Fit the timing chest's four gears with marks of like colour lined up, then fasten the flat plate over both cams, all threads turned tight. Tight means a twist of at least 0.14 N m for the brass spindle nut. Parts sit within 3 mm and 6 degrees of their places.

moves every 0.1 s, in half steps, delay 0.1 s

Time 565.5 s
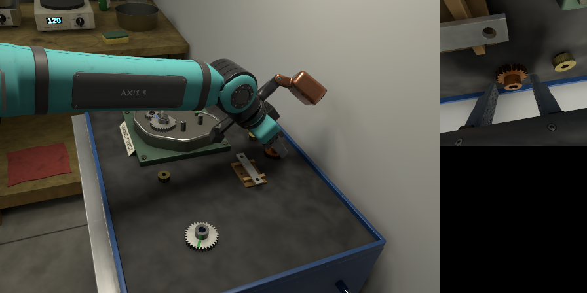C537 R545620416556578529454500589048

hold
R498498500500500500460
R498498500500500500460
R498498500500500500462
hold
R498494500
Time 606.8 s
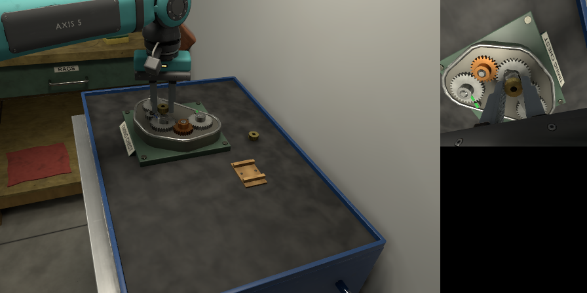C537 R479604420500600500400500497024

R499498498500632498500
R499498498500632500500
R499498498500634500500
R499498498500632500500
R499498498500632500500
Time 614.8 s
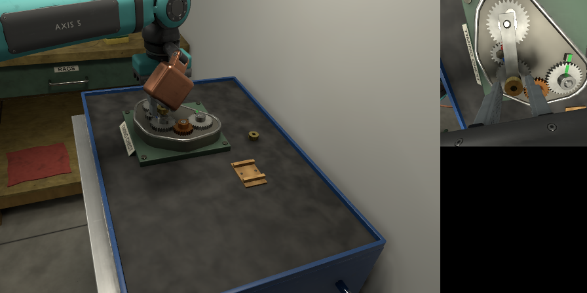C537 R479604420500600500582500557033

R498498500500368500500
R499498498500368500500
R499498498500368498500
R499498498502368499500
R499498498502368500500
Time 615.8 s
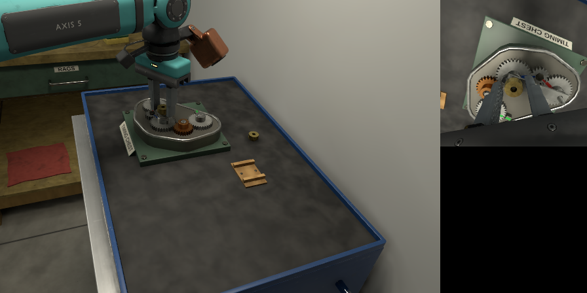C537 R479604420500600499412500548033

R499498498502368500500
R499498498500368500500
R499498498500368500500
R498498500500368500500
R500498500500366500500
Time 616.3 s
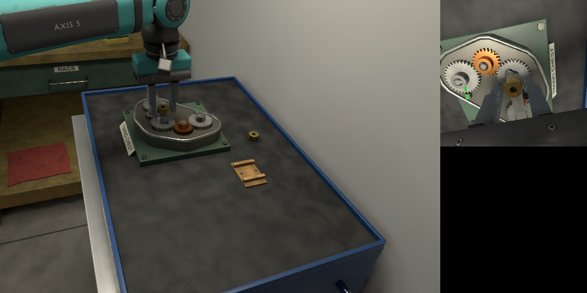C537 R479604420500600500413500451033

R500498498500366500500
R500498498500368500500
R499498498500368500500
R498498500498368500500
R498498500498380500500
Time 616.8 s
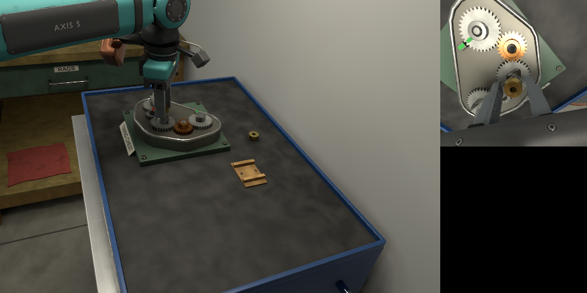C537 R479604420500600501496501400033

R498498500498422500500
R499498498500464500500
hold
hold
hold
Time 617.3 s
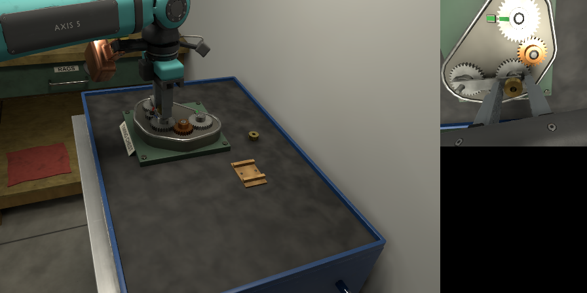C537 R479604420500600500549500413033

R498498500500546500467
R498496500500590500500
R499498498500622500500
R499498498500630500500
R499498498500632500500
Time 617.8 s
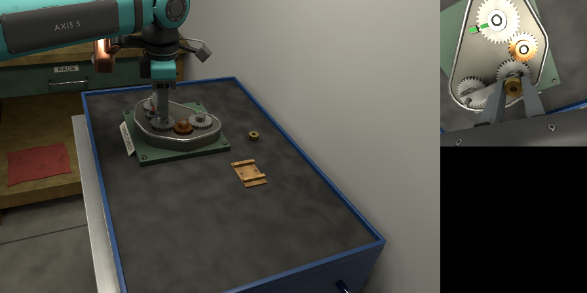C537 R479604420500600500509500400024

R499498498500634500500
R499498498502634500500
R499498498502634500500
R499498498502632500500
R499498498500632500500
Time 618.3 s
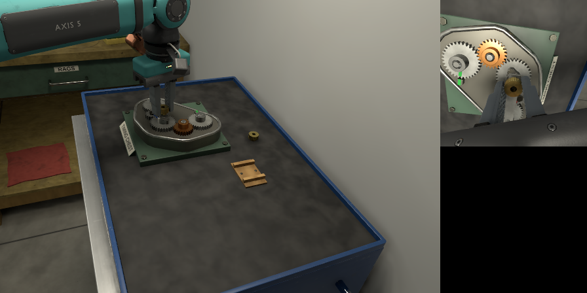C537 R479604420500600500420500440023

R499496498500632500500
R499496496500632500500
R499496496500632500500
R499496498500634500500
R499498498500634500500
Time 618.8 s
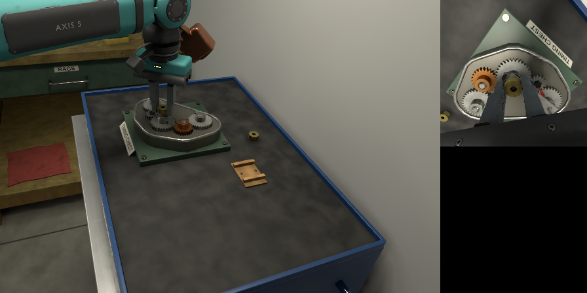C537 R479604420500600500407500536023

R499498498500632500500
R499498498500632500500
R499498498500632500500
R499498498500634500500
R499498498500632500500
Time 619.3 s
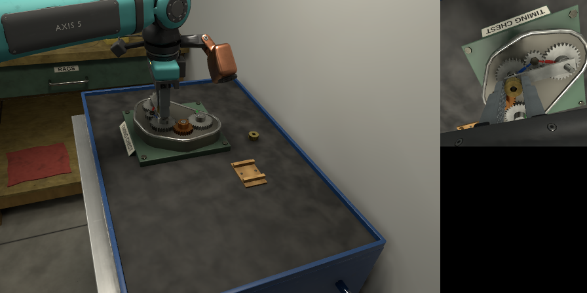C537 R479604420500600500482500598023

R499498498500632500500
R499498498500632500500
R499498498500634500500
R499498498500634500500
R499498498500632500500
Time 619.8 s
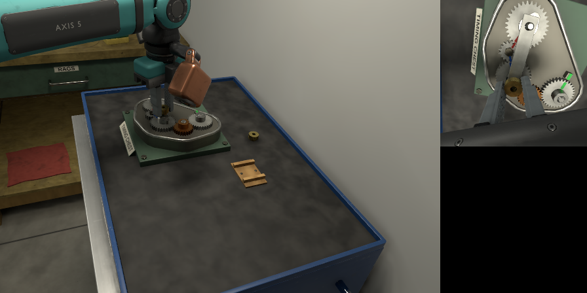C537 R479604420500600500574500567023

R499498498500632500500
R499498498500576500500
R499496498500490500500
R499496498500414500510
R499496498500378500509
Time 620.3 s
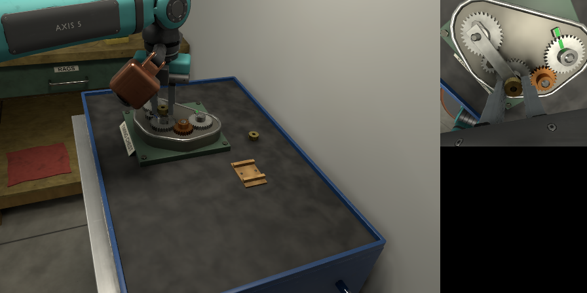C537 R479604420500600500600500504023

R499496498500368500500
R498498500500366500500
R498498500500366498500
R498498500500368498500
R499498498500368498500
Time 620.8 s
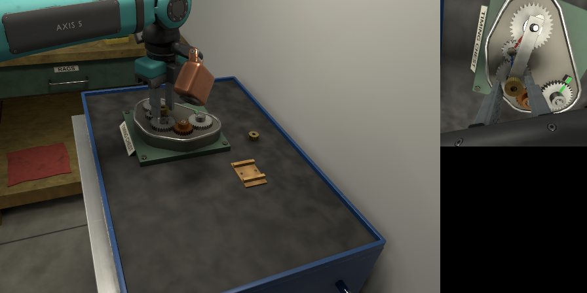C537 R479604420500600500553501585032

R499498498500368500500
R499498498500366500500
R499498498500368500500
R499498498502368500500
R499498498502368500500
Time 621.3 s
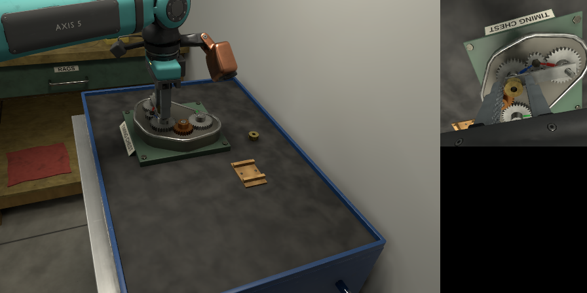C537 R479604420500600499455501590032

R500498498500366500500
R500498500500366500500
R498498500500368500500
R499498498500368500500
R499498498500368500500
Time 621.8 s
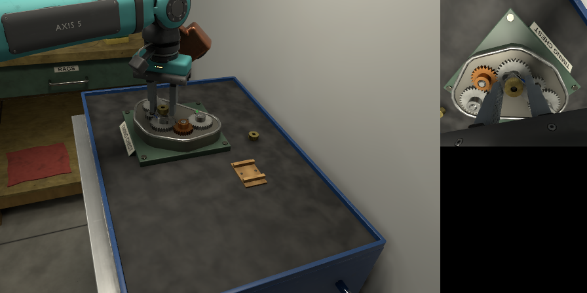C537 R479604420500600500400500509032

R499498498500368500500
R498498500500368502500
R499496498500368502500
R500496498500368502500
R500498498500368500500
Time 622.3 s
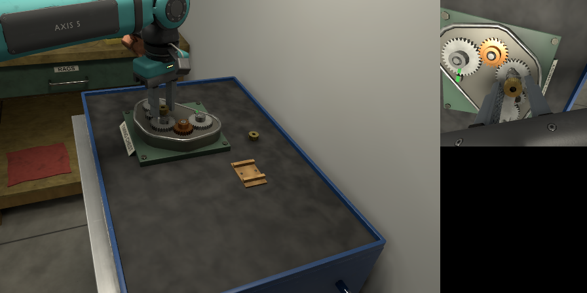C537 R479604420500600500439500420032

R498498500500366500500
R498498500500366500500
R498498500500380500500
R499498498500422500500
R499498498
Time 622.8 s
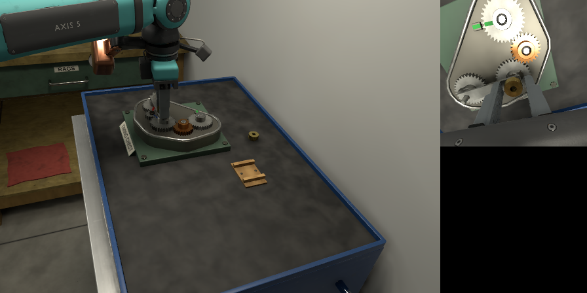C537 R479604420500600500534500406032

hold
hold
hold
R499498498500544500467
R499498498500590500500
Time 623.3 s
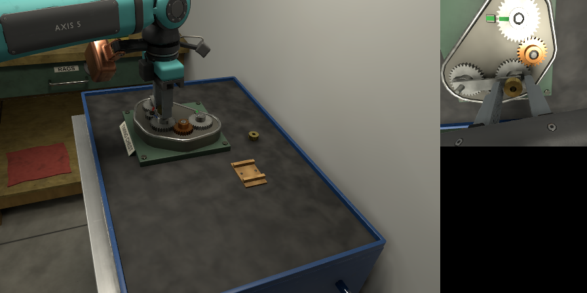C537 R479604420500600500548500412032

R499498498500624500500
R499498498500632500500
R499498498500634500500
R499498498500634500500
R499498498500634500500
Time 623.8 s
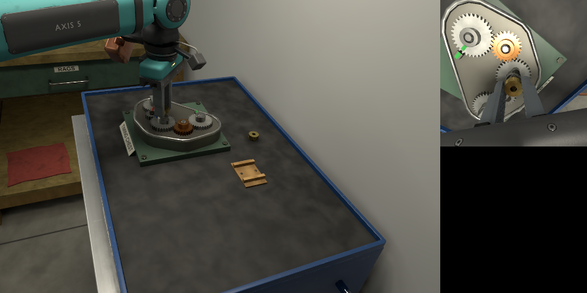C537 R479604420500600500459500409023

R499498498500632500500
R499498498500632500500
R499498496500632500500
R499498496500632500500
R499498496500632498500
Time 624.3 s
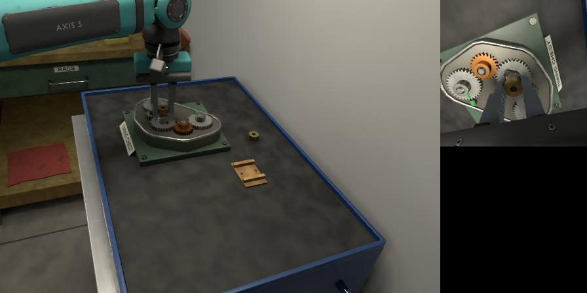C537 R479604420499600500401499487023

R499498498500632498500
R499498498500634500500
R499498498500634500500
R499498498500634500500
R499498498500632500500
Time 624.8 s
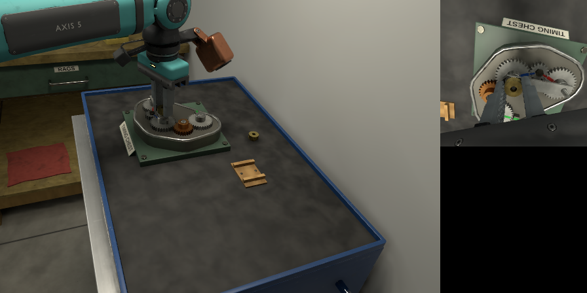C537 R479604420500600500437500577023

R499498498500632500500
R499498498500632500500
R499498498500632500500
R499498498500632502500
R499498498500632502500
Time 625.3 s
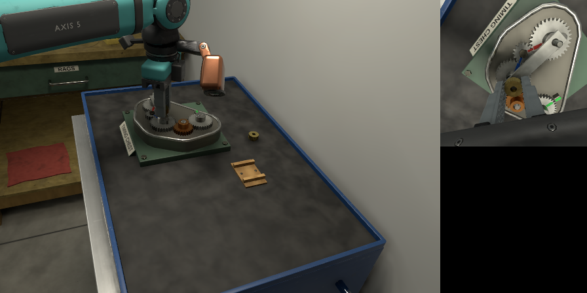C537 R479605420500600500532500595023

R499498498500634502500
R499498498500634500500
R499498498500632500500
R499498498500632500500
R499498498500576500500
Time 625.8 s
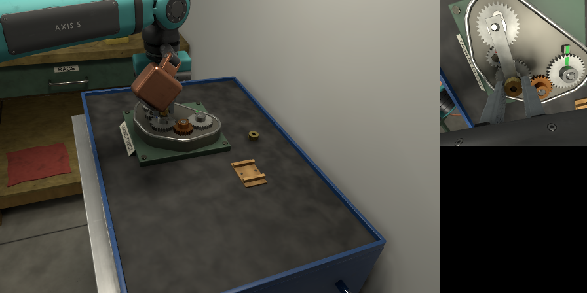C537 R479605420500600500597500523023

R499498498500490500500
R499498498500414500510
R499498498500378500500
R499498498500368500500
R498498500500366500500
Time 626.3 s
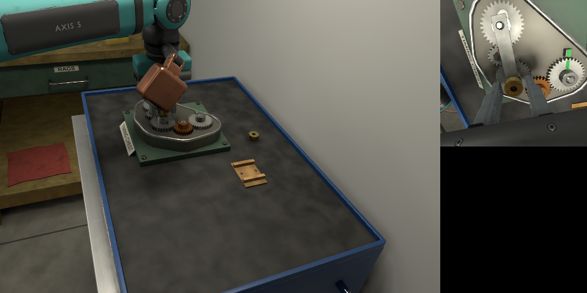C537 R479605420500600500592500539033

R498498500500366500500
R498498500500368498500
R499498498500368498500
R499496498500368498500
R499496498500366500500
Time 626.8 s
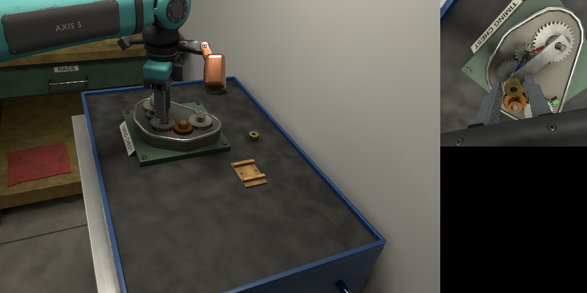C537 R479605420500600500505500600033

R499498498500368500500
R499498498500368500500
R499498498500368500500
R499498498502366500500
R499498498502368500500
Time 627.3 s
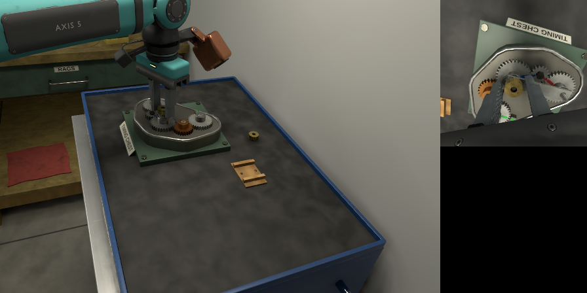C537 R479605420500600499418501557033

R499498498502368500500
R500496500500368500500
R500498500500368500500
R500498500500368500500
R499498498500368500500
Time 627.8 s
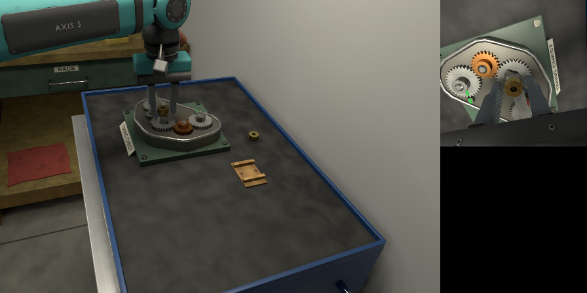C537 R479605420500600500408500460033

R499498498500366500500
R499498498500366500500
R499498498500368500500
R499498498500368500500
R498498500498368500500
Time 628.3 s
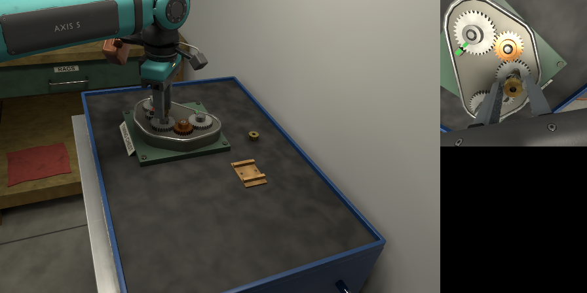C537 R479605420500600501486501401033

R500498500498380500500
R500498500498422500500
R499498498500464500500
R499496498500490500500
hold
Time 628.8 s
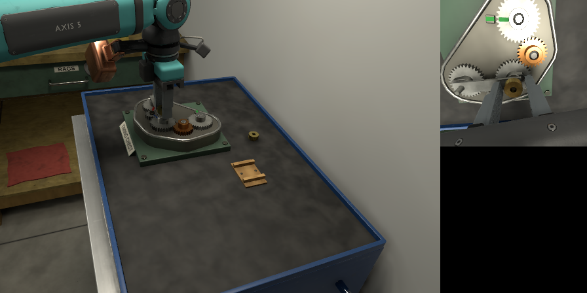C537 R479605420500600500549500413033

hold
hold
R499498498500546500466
R499498498500590500500
R498498500500622500500
R499498498500630500500
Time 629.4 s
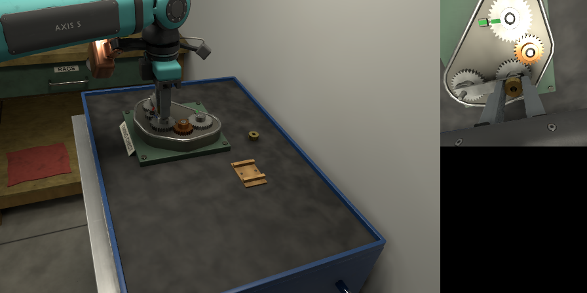C537 R479604420500600500528500404024

R499498498500632500500
R499500498502632500500
R499498498502632500500
R499498498500632500500
R499498498500632500500
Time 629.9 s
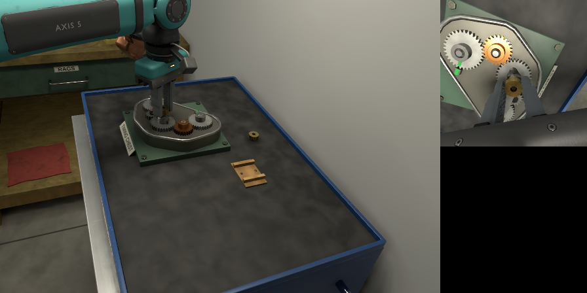C537 R479605420500600500435500424023

R499498498500632500500
R499498498500630500500
R499498498500630500500
R499498498500630500500
R499498498500632500500
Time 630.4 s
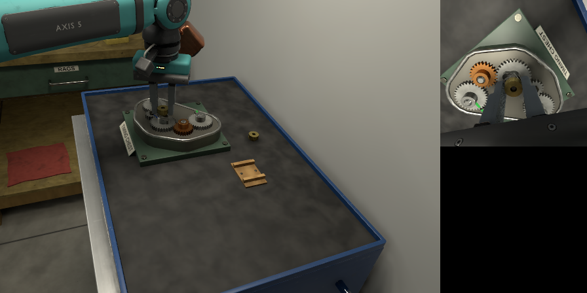C537 R479605420500600500401500515023

R499498498500632500500
R499498498500632500500
R499498498500632500500
R499498498500632500500
R499498498500632500500
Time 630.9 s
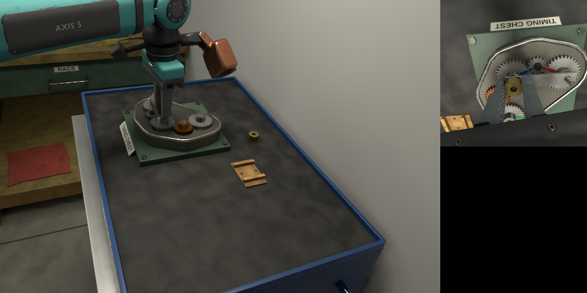C537 R479605420500600500460500591023

R499498498500630500500
R499498498500630500500
R499498498500630500500
R499498498500630500500
R499498498500624500500
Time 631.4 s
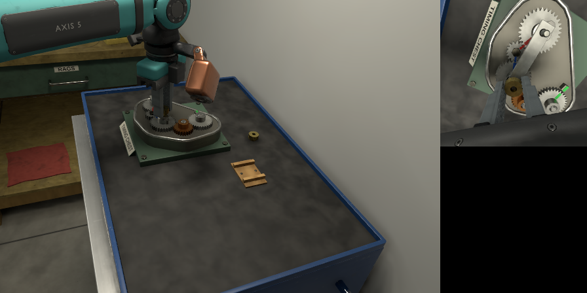C537 R479605420500600500555500583023

R499498498500616500500
R499498498500604500500
R499498498500590500500
R499498498500578500500
R499498498500568500500
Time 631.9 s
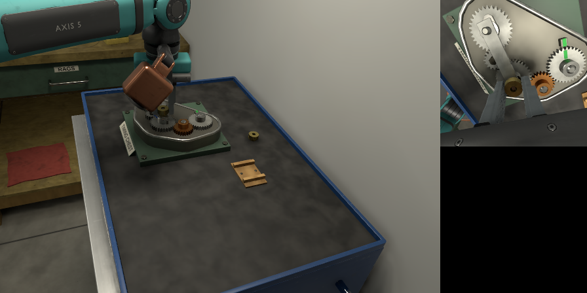C537 R479605420500600500599500513024

R499498498500548500500
hold
hold
hold
hold
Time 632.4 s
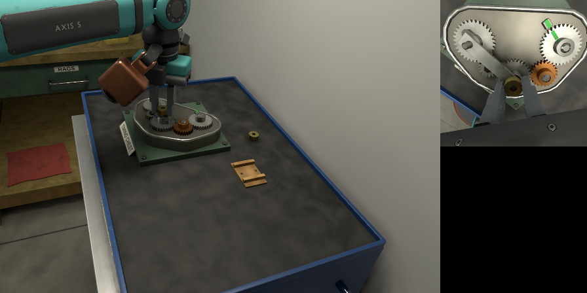C537 R479605420500600500598500481023

R498498500500524500500
R498498500500546500500
R498498500500558500500
R499498498502554500500
R499498498502536500500
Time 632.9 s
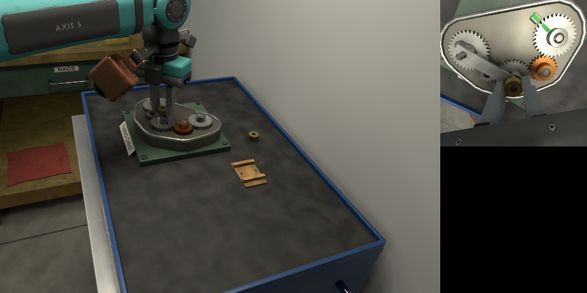C537 R479605420500600500591500458024

hold
R499498498500506500500
hold
hold
R500498498500502500511
hold
